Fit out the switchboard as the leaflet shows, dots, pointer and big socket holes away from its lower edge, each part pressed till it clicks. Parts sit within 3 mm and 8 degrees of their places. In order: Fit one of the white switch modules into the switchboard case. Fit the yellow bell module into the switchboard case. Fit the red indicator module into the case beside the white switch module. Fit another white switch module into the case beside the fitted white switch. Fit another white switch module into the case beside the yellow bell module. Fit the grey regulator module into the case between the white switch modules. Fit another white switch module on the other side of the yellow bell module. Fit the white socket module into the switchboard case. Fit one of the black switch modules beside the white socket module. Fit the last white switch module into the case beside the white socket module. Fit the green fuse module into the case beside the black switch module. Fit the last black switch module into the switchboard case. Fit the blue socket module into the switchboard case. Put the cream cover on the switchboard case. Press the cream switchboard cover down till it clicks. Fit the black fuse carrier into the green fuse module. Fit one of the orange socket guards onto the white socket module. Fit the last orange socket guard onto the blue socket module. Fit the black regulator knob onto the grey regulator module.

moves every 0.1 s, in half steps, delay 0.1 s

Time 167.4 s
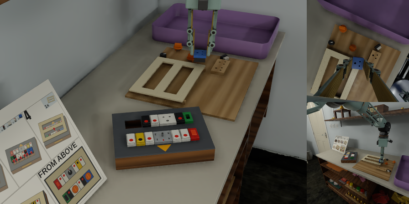C534 R539667579500600501600501491045e618533506

R435482389497442500500
R435484389497442500500
R433486388497442500500
R434488387497442500500
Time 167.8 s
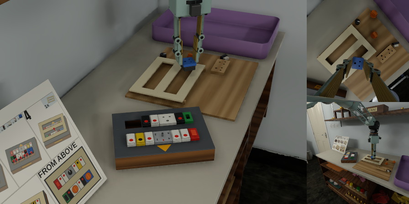C534 R525664556500600502595500533045e610526492

R434492387497440500500
R434492390498440501500
R433492388498440501500
R434494387498442501500
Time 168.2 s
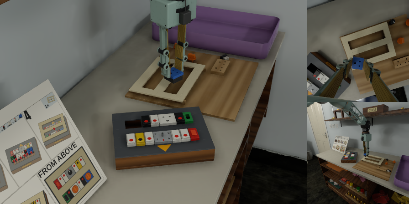C534 R511661533500600501572499569045e602523478

R434494387498442501500
R434496390498440501500
R434498390497440500500
R434502390497442500500
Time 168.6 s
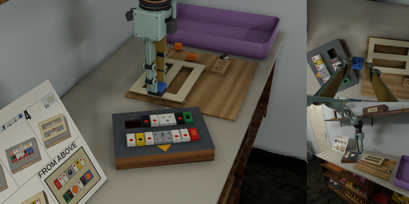C534 R498660510500600502536499593045e594524464

R439504396498446501500
R447506408498452504500
R460510432498464504500
R475514459498476501500
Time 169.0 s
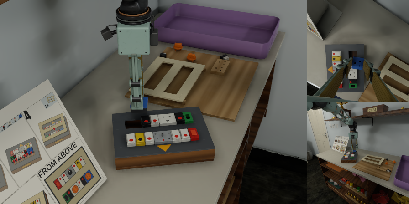C534 R485661488500600501497499600045e587528452

R489516481
R496514495
R501510502
R501506502498500501500
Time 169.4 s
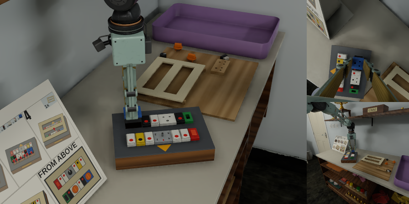C534 R482664482500600501486499599045e585532449

hold
hold
R498500501
hold
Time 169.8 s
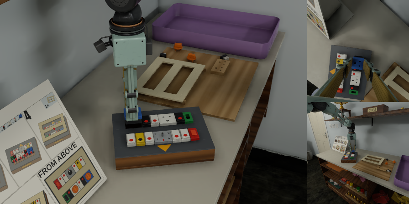C534 R482665483499600500486500599045e585532449

R500502500
hold
hold
hold
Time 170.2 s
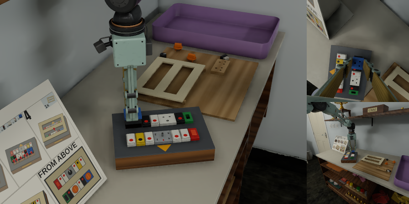C534 R482665483499600500486500599045e585532449

hold
R500502500
R501504502
R501508502
R501510502
R500512500
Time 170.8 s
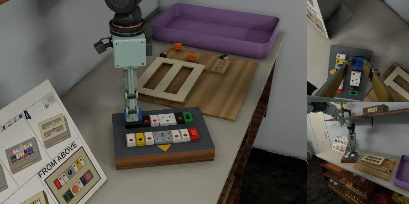C534 R482666483499600500486500599045e585532449

R500512500
R500510500
R500510500
R500512500
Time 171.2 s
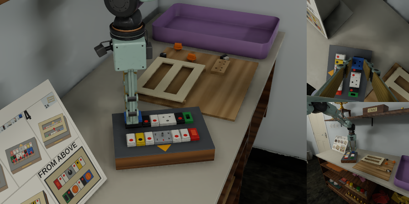C534 R482668483499600500486500599045e584534450

R500512500
R500512500
R500510500
R500512500
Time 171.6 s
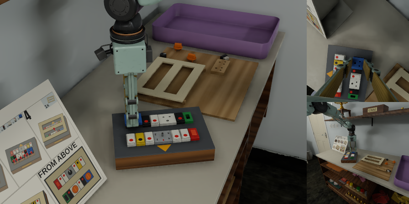C534 R482671483499600500486500599045e584535450

R500512500
R500510500
R500510500
R500514500
